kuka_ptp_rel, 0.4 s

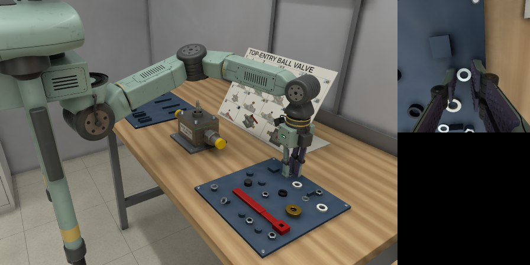R joints -9 106 95 85 73 86 -159, 697 -321 18, 0 0 -100, 99 -11 0, 20. Torso joints 587. Base. Camera 73 -834 534, 46 76 -46, 85 -52 0

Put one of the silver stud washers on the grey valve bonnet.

PTP_REL {A1 -0.17, A2 0.65, A3 -0.64, A4 -0.05, A5 -0.56, A6 0.56, A7 0.10}
GRIP(24.6)
